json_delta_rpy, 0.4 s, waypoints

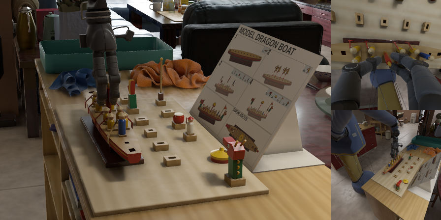R 715 -162 131, 0 -13 -99, -35 -93 13, 20, tips 0 -22 177, 15 21 178, -15 20 178. Camera 41 -1227 525, 60 73 -32, 78 -62 2

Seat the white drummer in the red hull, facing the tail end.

{"arm": {"position": {"x": 9.7, "y": -6.8, "z": 57.5}, "grip": 0.16, "thumb": {"thumb_x": 0.0, "thumb_y": -2.2, "thumb_z": -0.1}, "index": {"index_x": 0.0, "index_y": 0.8, "index_z": -0.1}, "middle": {"middle_x": 0.0, "middle_y": 2.6, "middle_z": 0.6}}}
